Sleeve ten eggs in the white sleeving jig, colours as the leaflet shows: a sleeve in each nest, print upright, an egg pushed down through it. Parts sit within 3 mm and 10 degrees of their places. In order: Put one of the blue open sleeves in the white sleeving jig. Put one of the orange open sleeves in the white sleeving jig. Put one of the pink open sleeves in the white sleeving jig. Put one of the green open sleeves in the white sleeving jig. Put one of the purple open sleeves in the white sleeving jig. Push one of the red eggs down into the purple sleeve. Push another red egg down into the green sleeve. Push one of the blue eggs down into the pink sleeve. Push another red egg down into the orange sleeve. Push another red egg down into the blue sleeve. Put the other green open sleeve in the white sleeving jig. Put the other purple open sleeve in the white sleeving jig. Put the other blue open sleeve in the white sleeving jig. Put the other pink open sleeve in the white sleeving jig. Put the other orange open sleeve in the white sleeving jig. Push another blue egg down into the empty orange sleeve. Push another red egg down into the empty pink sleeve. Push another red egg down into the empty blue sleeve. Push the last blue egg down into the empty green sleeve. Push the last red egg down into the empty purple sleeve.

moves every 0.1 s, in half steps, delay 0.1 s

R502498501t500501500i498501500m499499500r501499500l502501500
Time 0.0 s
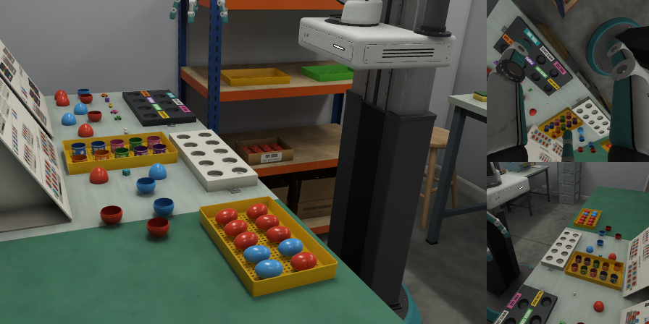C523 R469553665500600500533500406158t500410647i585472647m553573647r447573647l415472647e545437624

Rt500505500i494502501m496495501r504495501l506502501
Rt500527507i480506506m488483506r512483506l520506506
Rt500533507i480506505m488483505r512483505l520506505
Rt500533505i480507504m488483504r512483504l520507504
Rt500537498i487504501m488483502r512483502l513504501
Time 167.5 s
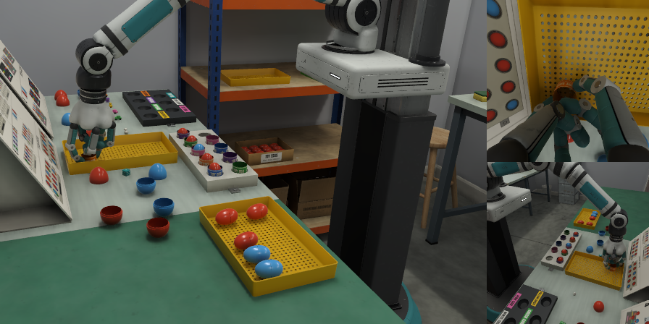C523 R411624543489599505587512452020t500529598i524493648m505488614r494489615l476493648e498508574

Ri487502495l513503495
Ri485501493l515502493
Ri484500492l517500492
hold
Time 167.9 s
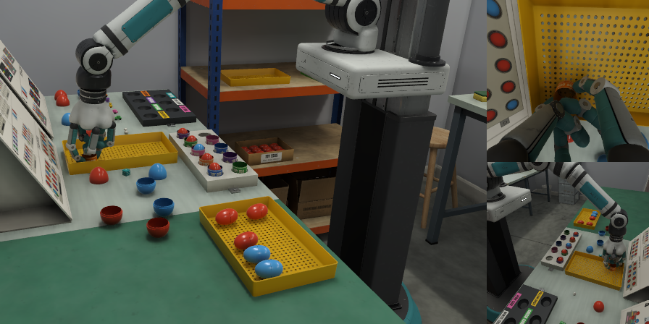C523 R411624543489599505587512452020t500529598i523494647m505488614r494489615l477494648e498508574

hold
R501482503
R503464503500502500500
R510448508500506500500
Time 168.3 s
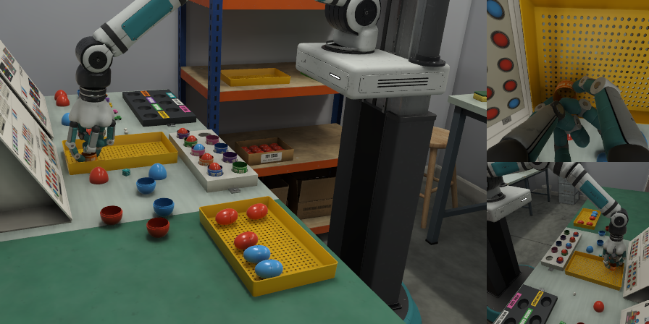C523 R411622543489599505587512452020t500529598i523494647m505488614r494489615l477493647e498507574

R522446516503510499500
R545452531504518499500
R567468547504526499500
R575478554506530500500
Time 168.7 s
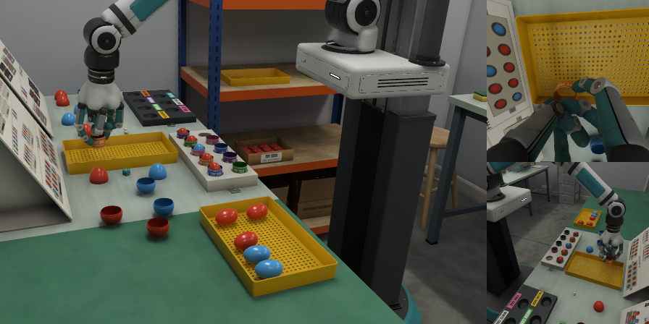C523 R418612548490599508581513443020t500529598i523494647m505488614r494489615l477493647e502496576

R576486552508532501500
R572490549508534501500
R569492548508534501500
R567494547508534501500
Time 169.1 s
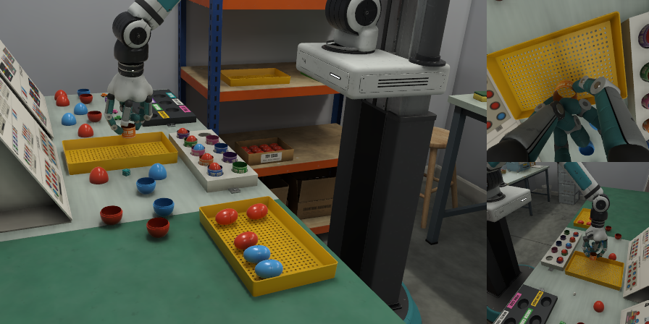C523 R434609559492598516565517426020t500529598i523494647m505488614r494489615l477493647e510482580

R567494545510534503500
R567494545510534503500
R567494545510532503500
R567496545510532503500i497499499l502500499
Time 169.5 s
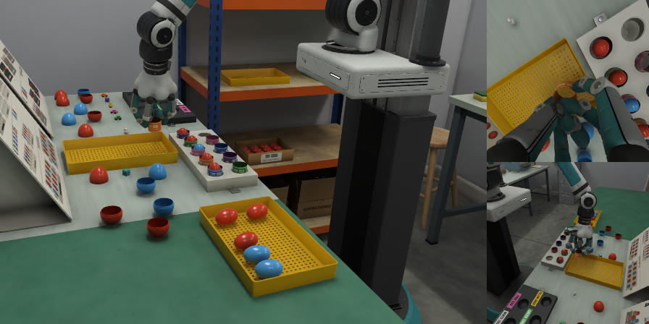C523 R449608568494597524544524413020t500529598i523494647m505488614r494489615l477493647e517475582

R569496548509532505500i496499498l504499498
R571496548510532508500i494499498l506499497
R572498551510532508500i491499497l509500496
R571500548509528505500i489500496l511500495
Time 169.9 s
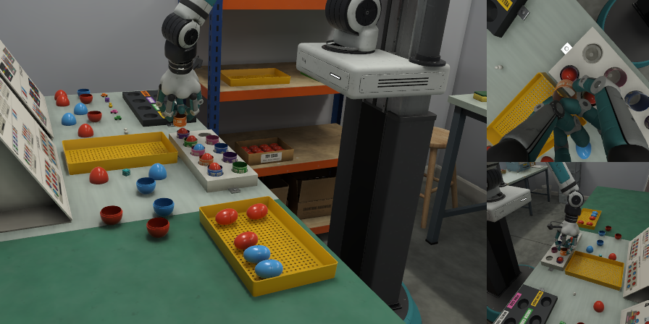C523 R464608579496595531520532407020t500529598i524492647m505488614r494489615l476492647e523468584

R565504544507524504500i487501495l512501495
R552516536505518504500
R536526526505514504500
R520532515
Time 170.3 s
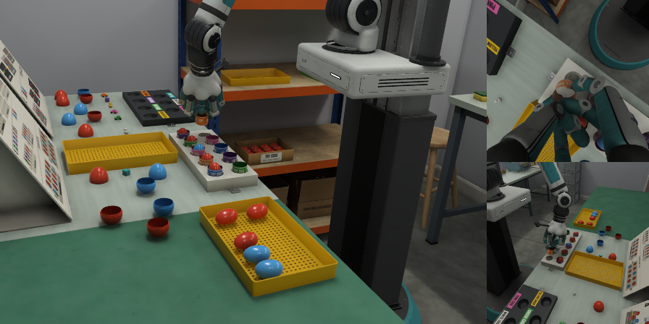C523 R477610587498593536504536407020t500529598i523492648m505488614r494489615l477492647e527465586

R507530504
R501518503
hold
hold
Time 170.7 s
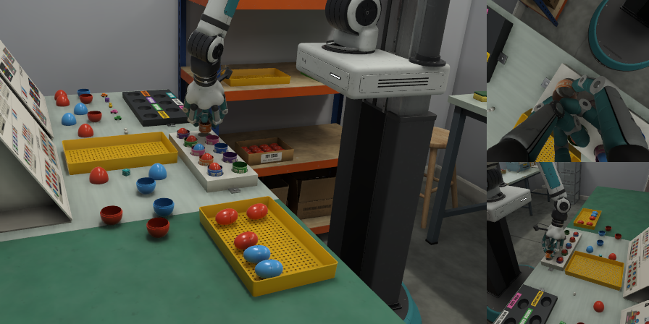C523 R478616588498593537502537407020t500529598i523492648m505488614r494489615l477492647e524468585

hold
R502508501499500497500
R501518498
R500516494
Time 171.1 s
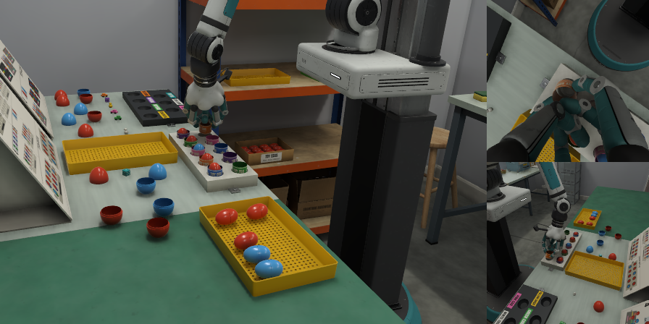C523 R478617588499593537502537407020t500529598i523492648m505488614r494489615l477492647e523468584

R501506492
R503502497498500499500
R503502503494500500500
R501502509481500500500
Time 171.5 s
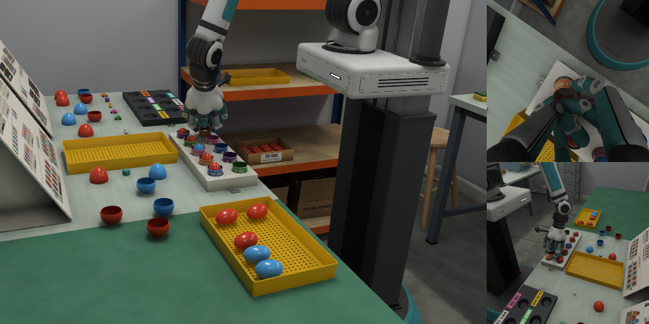C523 R478619586500593536502536407020t500529598i523491648m505488614r494489615l477492647e521470583

R502500513469500498500
R501500515466500500500i497503498l504502499
R500502513471500499500i495505497l506503498
R501502511483500501500i493506496l508504498
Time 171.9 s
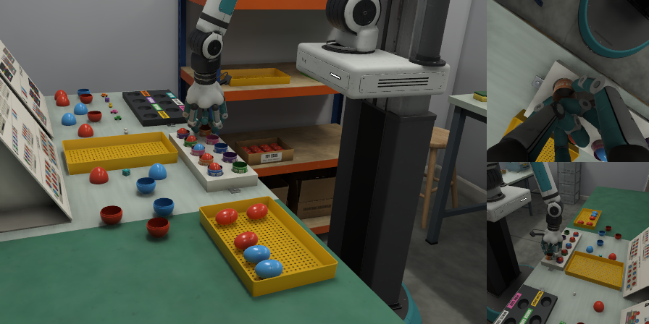C523 R478620588500599516502516401020t500529598i523492647m505488614r494489615l476493648e522467591

R500502506i491505496l511504496
Ri489502495l513502495
R502500501i487498495l515501493
hold
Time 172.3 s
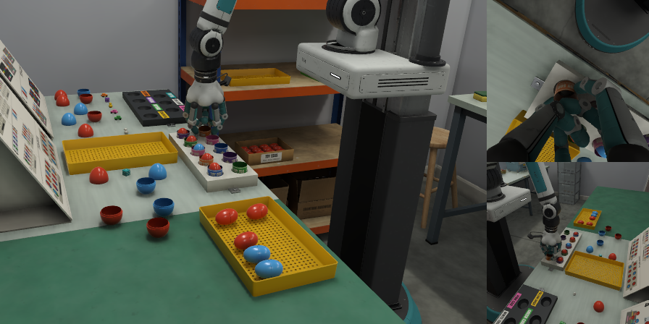C523 R478620589500599512502512401020t500529598i523496647m505488614r494489615l477494648e522467594

hold
Ri497498500l503499499
Ri509496500l494497500
Ri508497499l492496499
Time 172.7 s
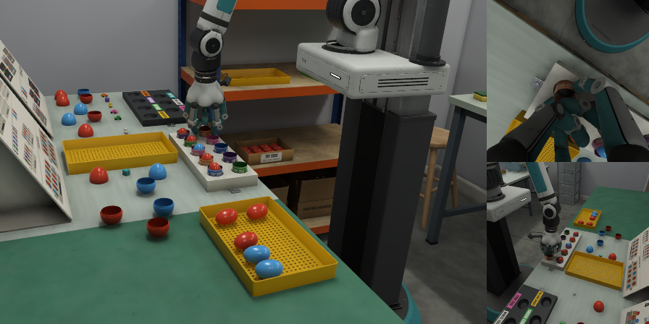C523 R478620589500599512502512401020t500529598i524493648m505488614r494489615l476494648e522467593

Ri508498499l492497499
Ri506499499
Ri502499500l498499500
Ri499499500
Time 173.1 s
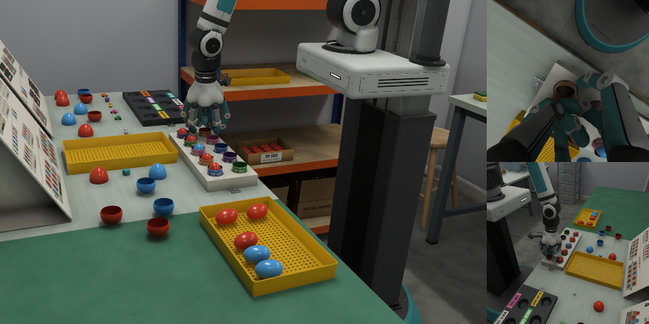C523 R478620589500599512502512401020t500529598i533491646m505488614r494489615l468490647e522467593

Rl501500500
hold
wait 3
R501482503
R503464499500502500500
